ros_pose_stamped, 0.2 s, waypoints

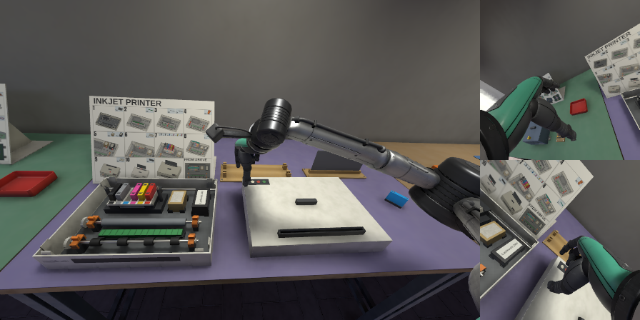R 526 -177 138, 2 1 -100, 100 -9 2, 44, tips 15 6 124, 15 87 125, 6 44 74, -10 40 66, -21 39 59. L 532 394 375, 34 1 -94, -94 -1 -34, 96, tips 15 12 123, 21 -106 124, 4 -106 125, -13 -107 122, -28 -104 102. Base. Camera 170 -31 438, 77 -30 -56, -32 -94 6
right_pose: {position: {x: 0.5257, y: -0.1771, z: 0.1379}, orientation: {x: 0.738, y: 0.675, z: 0.011, w: 0.002}}
right_gripper: {position: 0.0444}
right_thumb: {thumb_x: 0.0150, thumb_y: 0.0061, thumb_z: 0.1241}
right_index: {index_x: 0.0153, index_y: 0.0873, index_z: 0.1254}
right_middle: {middle_x: 0.0062, middle_y: 0.0439, middle_z: 0.0741}
right_ring: {ring_x: -0.0096, ring_y: 0.0401, ring_z: 0.0660}
right_little: {little_x: -0.0213, little_y: 0.0392, little_z: 0.0595}
left_pose: {position: {x: 0.5316, y: 0.3945, z: 0.3746}, orientation: {x: -0.701, y: 0.692, z: -0.119, w: 0.124}}
left_gripper: {position: 0.0960}
left_thumb: {thumb_x: 0.0151, thumb_y: 0.0120, thumb_z: 0.1231}
left_index: {index_x: 0.0211, index_y: -0.1057, index_z: 0.1242}
left_middle: {middle_x: 0.0040, middle_y: -0.1062, middle_z: 0.1253}
left_ring: {ring_x: -0.0125, ring_y: -0.1069, ring_z: 0.1216}
left_little: {little_x: -0.0281, little_y: -0.1044, little_z: 0.1022}
base: {forward: 0.0000, left: 0.0000, turn_left: 0.000}

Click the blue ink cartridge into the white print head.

right_pose: {position: {x: 0.5109, y: -0.2322, z: 0.1382}, orientation: {x: 0.723, y: 0.691, z: 0.007, w: -0.001}}
right_thumb: {thumb_x: 0.0151, thumb_y: 0.0058, thumb_z: 0.1241}
right_index: {index_x: 0.0153, index_y: 0.0875, index_z: 0.1254}
right_middle: {middle_x: 0.0063, middle_y: 0.0439, middle_z: 0.0734}
right_ring: {ring_x: -0.0096, ring_y: 0.0405, ring_z: 0.0655}
right_little: {little_x: -0.0212, little_y: 0.0392, little_z: 0.0589}
left_pose: {position: {x: 0.5317, y: 0.3946, z: 0.3747}, orientation: {x: -0.701, y: 0.692, z: -0.118, w: 0.124}}
base: {forward: -0.0001, left: -0.0001, turn_left: 0.000}
